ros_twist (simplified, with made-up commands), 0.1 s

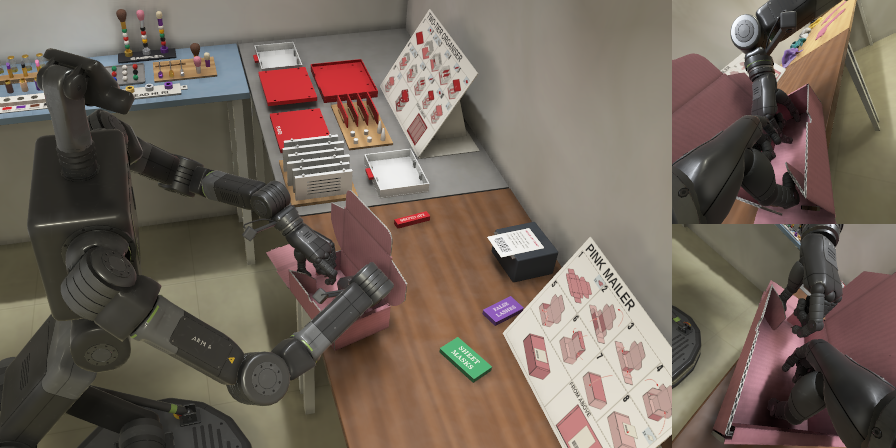R 501 -59 817, 1 0 -100, -2 100 0, 30, tips 15 16 124, 15 77 125, 6 43 74, -10 41 66, -22 39 60. L 453 26 849, 17 -21 -96, -60 76 -27, 29, tips 16 -17 107, 16 -77 108, 6 -44 74, -10 -40 66, -22 -39 60. Base. Camera 180 -1197 2088, 19 74 -65, 97 -24 1

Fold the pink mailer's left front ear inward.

right_twist: {linear: {x: 0.000, y: 0.000, z: 0.000}, angular: {x: 0.00, y: 0.00, z: 0.00}}
right_gripper: {position: 0.033}
right_thumb: {thumb_x: 0.000, thumb_y: 0.000, thumb_z: 0.000}
right_index: {index_x: 0.000, index_y: 0.000, index_z: 0.000}
right_middle: {middle_x: 0.000, middle_y: 0.000, middle_z: 0.000}
right_ring: {ring_x: 0.000, ring_y: 0.000, ring_z: 0.000}
right_little: {little_x: 0.000, little_y: 0.000, little_z: 0.000}
left_twist: {linear: {x: -0.052, y: -0.068, z: -0.006}, angular: {x: 0.00, y: 0.00, z: 0.00}}
left_gripper: {position: 0.029}
left_thumb: {thumb_x: 0.000, thumb_y: 0.000, thumb_z: 0.000}
left_index: {index_x: 0.000, index_y: 0.000, index_z: 0.000}
left_middle: {middle_x: 0.000, middle_y: 0.000, middle_z: 0.000}
left_ring: {ring_x: 0.000, ring_y: 0.000, ring_z: 0.000}
left_little: {little_x: 0.000, little_y: 0.000, little_z: 0.000}
cmd_vel: {linear: {x: 0.000, y: 0.000}, angular: {z: 0.00}}
